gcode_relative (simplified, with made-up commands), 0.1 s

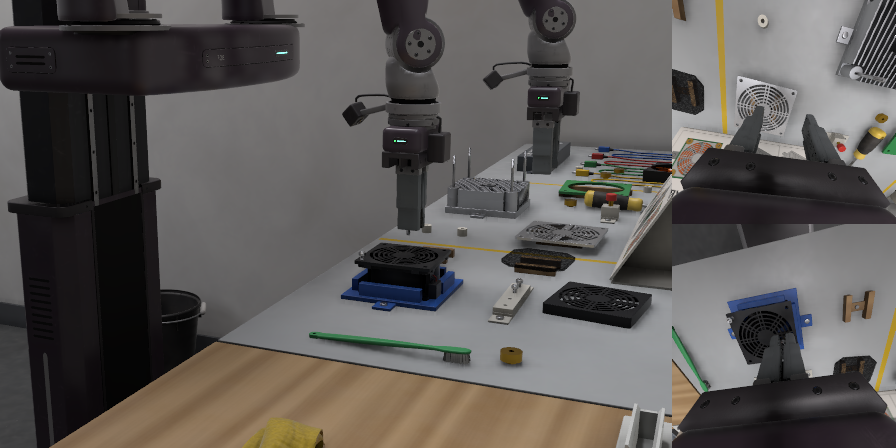R 379 -14 909, 0 -1 -100, 1 100 -1, 8. L 490 328 937, 1 0 -100, -1 100 0, 55. Base. Camera 722 -1064 1163, -38 89 -23, 92 39 0

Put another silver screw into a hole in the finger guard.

T1 G91 G1 X-7.5 Y2.1 Z-5.4 A0.0 B0.0 C0.0 S0.0
